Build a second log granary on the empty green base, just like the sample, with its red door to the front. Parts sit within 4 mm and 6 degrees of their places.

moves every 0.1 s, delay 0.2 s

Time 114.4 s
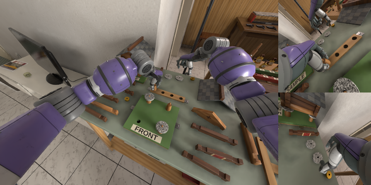C548 R566596380500600500463500593036t515512612i515583613m506543574r490540566e584561286 L523601352500600500438500422016t515470624i524440626m506439625r490460559e445562292 E500548

L500470500t501486496m500507497r500499498
L500473500i498509497
L500480500r500498499
L500489500
Lt501485496
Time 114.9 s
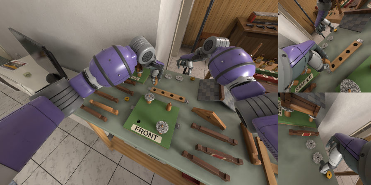C548 R566596380500600500463500593036t515512612i515583613m506543574r490540566e584561286 L522588352500600500438500422016t515470624i524440626m506439625r490458556e445557295 E500548

hold
Lt501484495
R500499500 L500499500i498510497
R500495500 L500492499
R500492500 L499483496
L494478486
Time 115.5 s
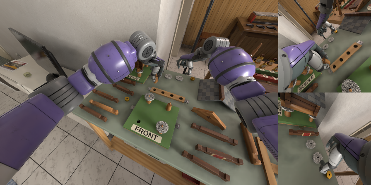C548 R566596380500600500463500593036t515512612i515583613m506543574r490540566e584561286 L522586352500600500438500422016t515470624i524440626m506439625r490456555e445556295 E500548

R500500500 L488477473
R500504500 L482482461e473498496
R500507500 L479488453
L477494449499500501500
L477498448
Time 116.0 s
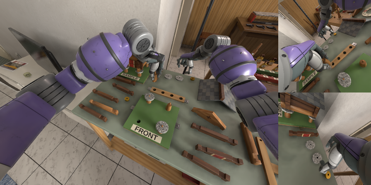C548 R566595380500600500463500593036t515512612i515583613m506543574r490540566e584561286 L517575339500600501438501422016t515470624i524440626m506439625r490456555e435555293 E500548

R500500500 L477503448
L477508448
L479513453
L481516458e477509484
L487522472
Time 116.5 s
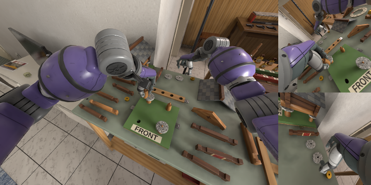C548 R566596380500600500463500593036t515512612i515583613m506543574r490540566e584561286 L506575315500600501438501422016t515470624i524440626m506439625r490456555e423559288 E500548

L494528486
L498531495498500500500
L500531498
L500525500
L500517500
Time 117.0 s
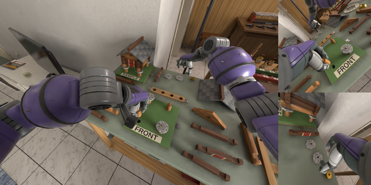C548 R566596380500600500463500593036t515512612i515583613m506543574r490540566e584561286 L501588302500600499438499422016t515470624i524440626m506439625r490456555e415566279 E500548

L500509500
hold
hold
hold
L500502500
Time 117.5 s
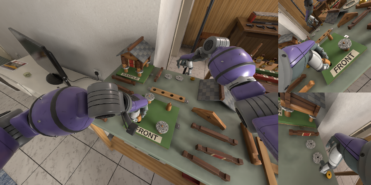C548 R566596380500600500463500593036t515512612i515583613m506543574r490540566e584561286 L501595302500600499438499422016t515470624i524440626m506439625r490456555e414570276 E500548

L500504500
L500505500
L500506500
L500507500
L500508500
L500508500
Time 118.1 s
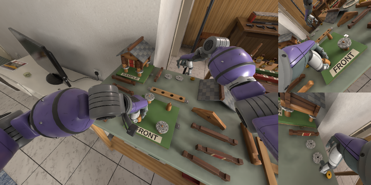C548 R566596380500600500463500593036t515512612i515583613m506543574r490540566e584561286 L501598302500600499438499422016t515470624i524440626m506439625r490456555e414571275 E500548

L500507500
L500505500
hold
hold
Lt502488497i499508497m500506498
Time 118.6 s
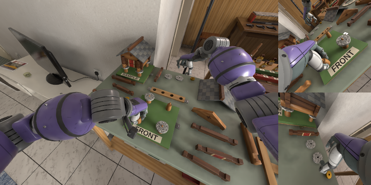C548 R566596380500600500463500593036t515512612i515583613m506543574r490540566e584561286 L501601302500600499438499422016t515470624i524440626m506439625r490456555e413572273 E500548

Lt500496499i500503499m500502499
Lt500501500i500499500m500499500
Lt500501500i499498500m500499500
Lt500502500i499498500m500498500
Lt500502500i500498500m500498500
Lt500506500i500493500m500494500r500501502
Lt500505500i500492500r500501505
Lt501502500i500494499r500501505
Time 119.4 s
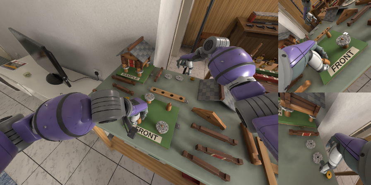C548 R566596380500600500463500593036t515512612i515583613m506543574r490540566e584561286 L501601302500600499438499422022t514473624i524437626m506436625r490456556e413572273 E500548

Lt501499500i500498499r500501505
R500501500 Lr500501505
R500507500 Lr500502504
R499514500 Lr500501503
R499520500
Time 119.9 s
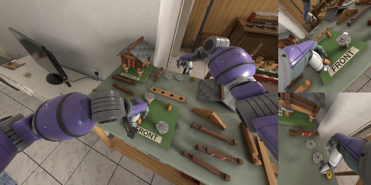C548 R566596380500600500463500593036t515512612i515583613m506543574r490540566e584562286 L501601302500600499438499422030t515476624i524430625m506431625r490459564e413572273 E500548

R499523499
R500520500
R500517500
R500514500
R500511500t500503496i500497496
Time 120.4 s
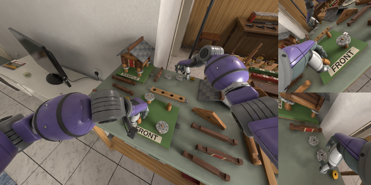C548 R566607380500600500463500593036t515512612i515583613m506543574r490540566e582565285 L501601302500600499438499422030t515476624i524430625m506431625r490459566e413572273 E500548

R500507500t501505494i501495494
R500504500i501495495
R500503500t501504498i501496498
R500503500t501505500i501496500
Rt500504500i500495500
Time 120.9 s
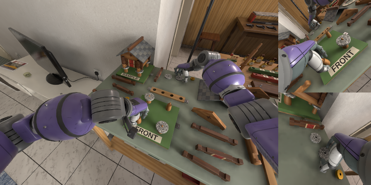C548 R566611380500600500463500593028t516517607i516577608m506543574r490540566e581566284 L501601302500600499438499422030t515476624i524430625m506431625r490459566e413572273 E500548

Rt500501500i500499500
Rt500503499i500497499m500500499r500500499
Rt500506499i501495498m500500497r500500497
hold
Ri501494499m500500497r500500497
R500499500m500500497r500500497
R500496500m500500497
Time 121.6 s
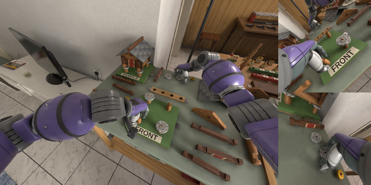C548 R566611380500600500463500593026t516518607i516575607m506543571r490541563e581566284 L501601302500600499438499422030t515476624i524430625m506431625r490459566e413572273 E500548

R500490500m500500497r500500497
R500483500
R500475500t501506498m500500497r500501497
R500469500
R500472500m500500497r500501498
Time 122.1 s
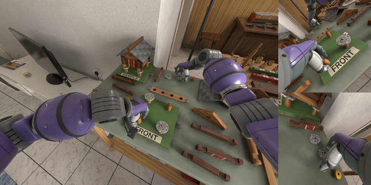C548 R566606379500600500463500593025t516518607i517574608m506544567r490541559e583565285 L501601302500600499438499422030t515476624i524430625m506431625r490459566e413572273 E500548

R500479500
R500489500
Rm500501499r500501499
hold
hold
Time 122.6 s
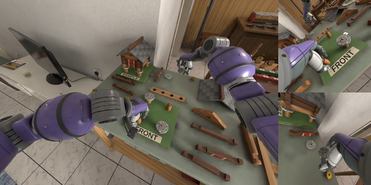C548 R566596379500600500463500593025t517519607i516575608m506544563r490542556e584561286 L501601302500600499438499422030t515476624i524430625m506431625r490459566e413572273 E500548

R498495497 L500480500
R495490491 L500463500
R489488477500501501500e517508486 L498467500e502482515
R483490463499501502500 L494481502t500499501i500501501m500501500e497486507
R478492454499500503500 L482488508500498500500t500497500i500501500m500502499
R476494451499499503500 L470491514500495500500t500499500m500501500
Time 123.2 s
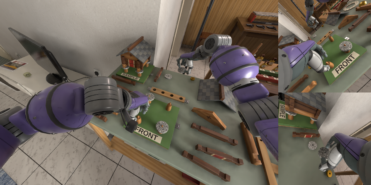C548 R564592375500600500464500593026t517519607i516575608m506545563r490543556e587563283 L501590302500600499438499422030t515476624i524430625m506431625r490459566e414567278 E500548

R475496449498500503500 L460496518500493500500i500501500
R475496449498500503500 L456500519500492500500
R476496449 L454501520501492500500
R476496450498499503500 L454500520501492500500
R475496449498500503500 L454501521500492501500
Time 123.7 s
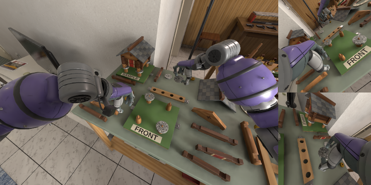C548 R551589349496600500464499593026t517519607i516575608m506545563r490543556e598571269 L484587309500600499445499416028t515474624i524432625m506432625r490459566e401561270 E500548

R475496450498500503500 L455502521500492501500
R479501458 L463506516500494500500e482486479
R484506466499500502500 L471509513501495500500
R491510480 L484512507
R496511492 L494511503500499500500
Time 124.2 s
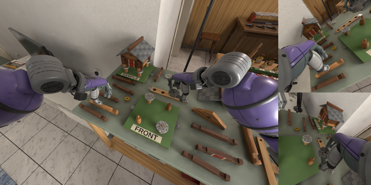C548 R538588322491600498464498593026t517519607i516575608m506545563r490543556e602577257 L460589320500600500458500409028t515475624i524432626m506432625r490459566e388553256 E500548

R499507498 L499507501
hold
hold
hold
R500502500
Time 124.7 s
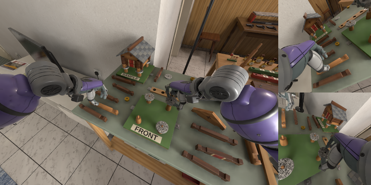C548 R537592318490600498464499593026t517519607i516575608m506545563r490543556e602578254 L457592321500600500459500409028t515475624i524432626m506432625r490459566e387554254 E500548

R499504500
R499505500t499505499i501493497
R500505499
R500506499
R500506500
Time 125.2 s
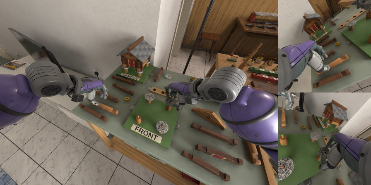C548 R536593318490600497464499593026t516519607i517575608m506545563r490543556e602579254 L457592321500600500459500409028t515475624i524432626m506432625r490459566e387554254 E500548

R500507500
R500508500
R500509500
R500508500
hold
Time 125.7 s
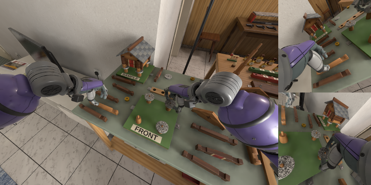C548 R536597318490600497464499593026t516519607i517575608m506545563r490543556e602580252 L457592321500600500459500409028t515475624i524432626m506432625r490459566e387554254 E500548

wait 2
Rt500503499i500497499
Rt500499500i500499500
Rt499499500i500501500
Rt499498501i500502500
R500501500t499497501i500503500
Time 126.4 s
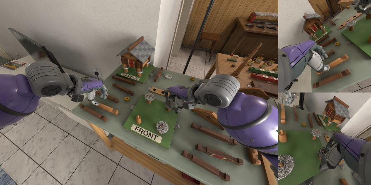C548 R536598318490600498464499593026t516518607i516575607m506545563r490543556e602580251 L457592321500600500459500409028t515475624i524432626m506432625r490459566e387554254 E500548

Rt500497502i500503501
Rt500495504i499506507m500499504r500499504
Rm500500506r500498506
Rt500497503i499502503m500500506r500497507
Rm500500506r500499505
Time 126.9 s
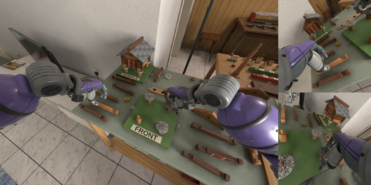C548 R536599318490600497464499593035t515513610i516582612m506544565r490542558e602580251 L457592321500600500459500409028t515475624i524432626m506432625r490459566e387554254 E500548

Rm500499505r500500504 L500504500
L500510500
Rm500500502 L500516500
Rr500500501 L500520500
L499521500
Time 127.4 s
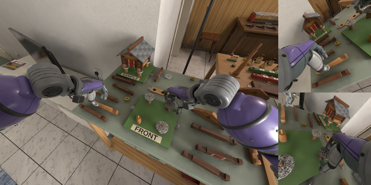C548 R536599318490600498464499593036t515511612i515582613m506543573r490540565e602580251 L457594321500600500459500409028t515475624i524432626m506432625r490459566e387555254 E500548

L500518501
L500515500t500495500i500506500m500505500
L500512500
L500509500i500506500m500505500
Lt500496500i500506500m500505500
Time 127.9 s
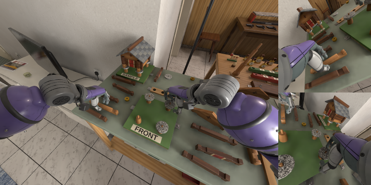C548 R536599318490600498464499593036t515511612i515582613m506543574r490540566e602580251 L457604321500600500459500409026t515474624i524433626m506433626r490459566e388558252 E500548

Lt500496500i500506500m500505500
Lt500496500i500507500m500505500
Lt500499499i499503499m500501499
Lt501491497i498505498m500503498r500500499
Lt501483495i498507497m500506497r500500497
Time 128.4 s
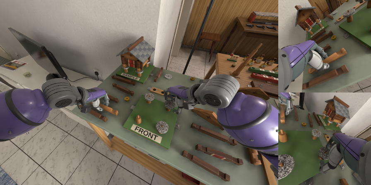C548 R536599318490600498464499593036t515511612i515582613m506543574r490540566e602580251 L457606321500600500459500409013t515469625i525442627m506441626r490459566e388559252 E500548

Lt502478493i498510496m500509496
Lt502480493r500500497
Li498511496m499510496r500500497
L500498500
L500494500r500500497
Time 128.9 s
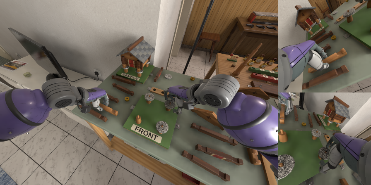C548 R536599318490600498464499593036t515511612i515582613m506543574r490540566e602580251 L457606321500600500459500409011t515467624i524442626m507441625r490459562e388559252 E500548

L500485500
L500474500r500499497
L500469500
L500472500
L500481500r500499499
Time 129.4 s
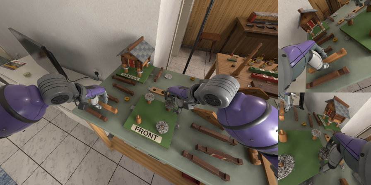C548 R536599318490600498464499593036t515511612i515582613m506543574r490540566e602580251 L457598321500600500459500409011t515467624i524442626m506441625r490459558e387556253 E500548

L500491500
hold
hold
hold
R500489500
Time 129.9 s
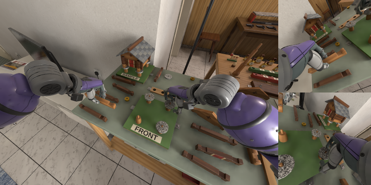C548 R536599318490600498464499593036t515511612i515582613m506543574r490540566e602580251 L457591321500600500459500409011t515467624i524442626m506441625r490458556e387554254 E500548

R500480500
R500479502
R501485507
R504489520500500499500
R507491533
